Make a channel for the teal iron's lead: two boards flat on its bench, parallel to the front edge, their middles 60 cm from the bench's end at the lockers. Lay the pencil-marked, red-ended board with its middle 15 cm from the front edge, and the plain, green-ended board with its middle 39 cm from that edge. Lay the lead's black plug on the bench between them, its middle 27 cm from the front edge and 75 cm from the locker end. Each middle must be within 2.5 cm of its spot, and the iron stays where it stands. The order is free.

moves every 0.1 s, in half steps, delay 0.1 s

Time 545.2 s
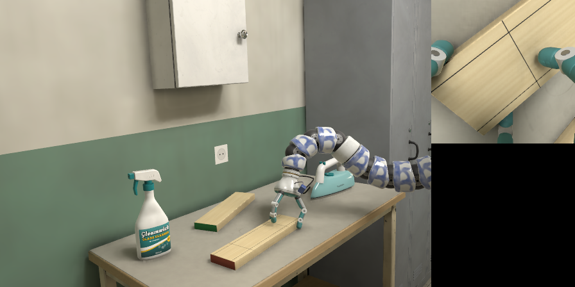C509 R549621564471591469405478523093t500439647i541523646m454530646e629582579

R588500570503506494500
R595500576
R597498578500506498500e605472612
R599498578e615460610
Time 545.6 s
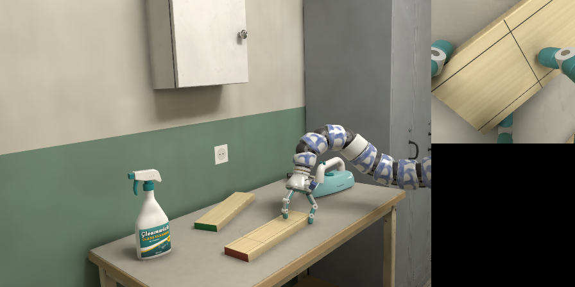C509 R562621574473592472405480526093t500439647i541523646m454530647e640583591

R603498579500506498500
R608496584500506498500e628450598
R597496576500506500500
R576496560
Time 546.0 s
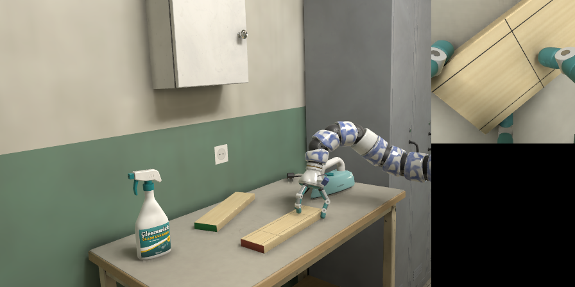C509 R574621584472592473406480528093t500439647i541523646m454530646e658578607

R555498541e560486536
R537498530498502498500e540490526
R521498516
R511498508
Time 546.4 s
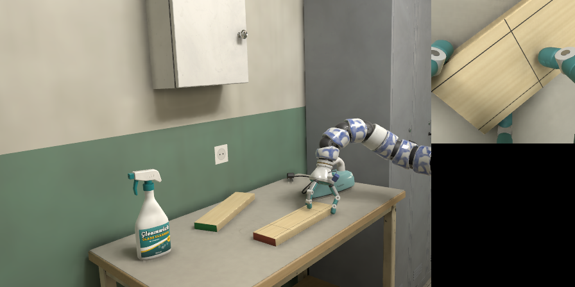C509 R587621594472592473407480530093t500439647i541523646m454530647e670575614

hold
hold
hold
hold
Rt500504500
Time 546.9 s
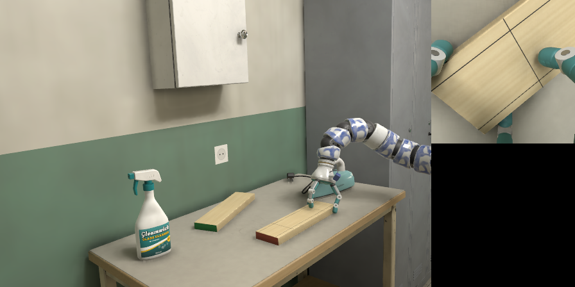C509 R588621595472592473407481530093t500438647i541523646m454529646e671575615

R496498497
hold
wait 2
Rt500504500m503496500
Rt500502500m501498500
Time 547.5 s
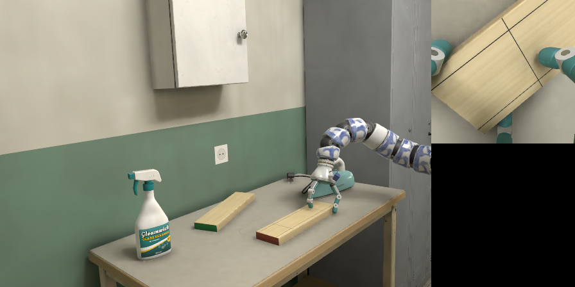C509 R588621595472592472407481530094t500437646i541523646m454529646e670575615

Rt500499500m499500500
Rt500497500i503502500m497501500
Rt500495500i505503500m496502500
Rt500488500i518510500m487506500
Rt500492500i518510500m487506500
Rt500498500m491503500
Rt500503500m495501499
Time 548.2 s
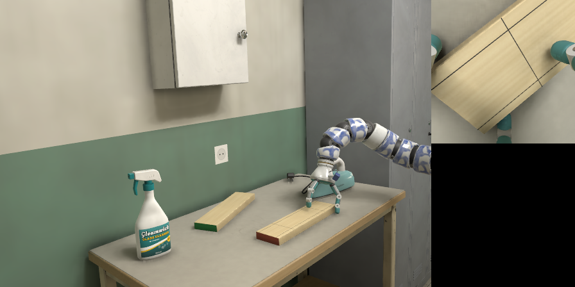C509 R588621595472592472407481530120t500426646i555532647m444534647e670575615

Rm496500500
hold
hold
R500498498t500497500i503502500m494501499
R498480500500500500500t500489500i510506500m485506498
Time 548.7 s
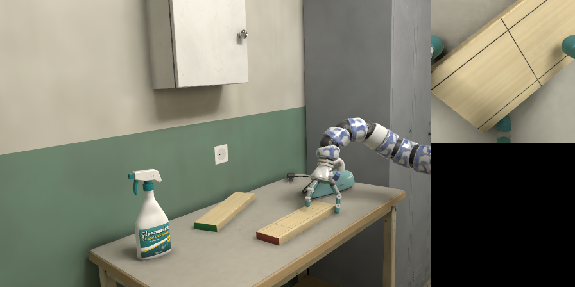C509 R588621595472592473407481530125t500429646i561535647m440536647e670575615

R494454499502498502500i510506500m484507498
R477440502507492507500t500493500m491504499
R456440506515482515500m501500501
R437452508522474521500m505499501
